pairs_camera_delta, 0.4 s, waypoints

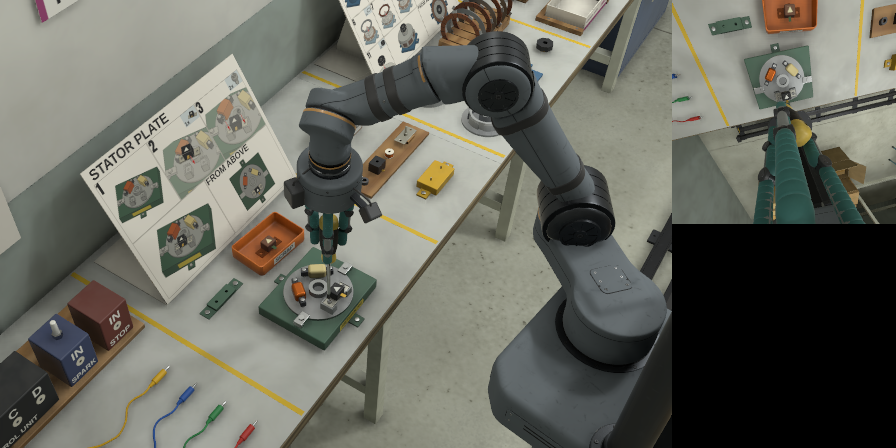R -13 33 1416, -2 62 78, 4 -78 62, 37. Base. Camera 1274, 1 -68 -73

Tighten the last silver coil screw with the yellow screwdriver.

position x=+2 y=+2 z=-2 rotation rx=+1.1 ry=-34.4 rz=-37.4 grip=-15 | base forward=+0 left=+0 turn_left=+0.0
